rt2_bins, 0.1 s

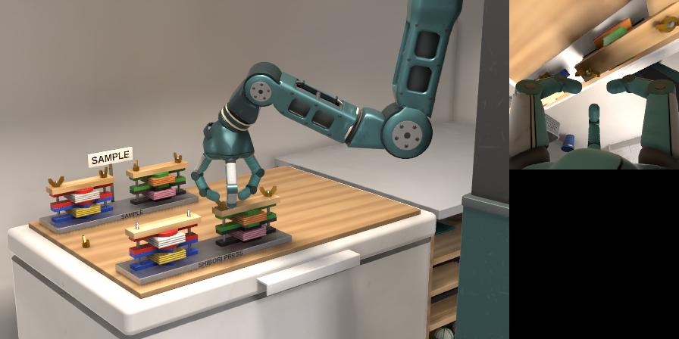R 360 235 119, 0 0 -100, -92 -39 0, 41, tips 0 -29 136, 25 15 136, -25 14 137. Base. Camera -779 1239 618, 70 -66 -27, -69 -73 -1

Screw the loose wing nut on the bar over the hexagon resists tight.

0 132 127 127 127 128 105 184 128 128 128 128 128 128 128 128 128 128 128 128
